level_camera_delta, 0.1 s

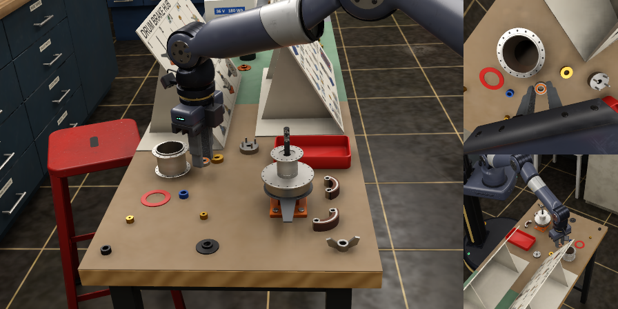R -94 530 962, -1 100 1, 50 0 87, 24. Camera 573, -3 48 88, 100 7 0

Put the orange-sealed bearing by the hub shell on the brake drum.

R517458487500495500476
